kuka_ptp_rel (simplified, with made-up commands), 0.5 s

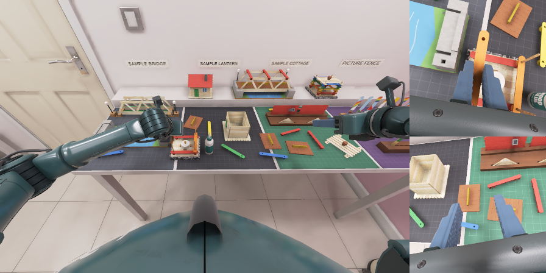R joints 113 96 -115 126 -114 43 27, 464 -374 210, 75 16 -64, 21 -98 0, 44. L joints 56 36 -67 113 -152 86 67, 528 127 106, 64 1 -77, 1 -100 -1, 13. Torso joints 385. Base. Head 0 46. Camera 110 0 512, 69 0 -72, 0 -100 0

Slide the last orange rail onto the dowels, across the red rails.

L: PTP_REL {A1 -2.11, A2 -0.07, A3 -1.22, A4 -1.43, A5 -2.47, A6 -2.54, A7 0.60}
L: GRIP(7.9)
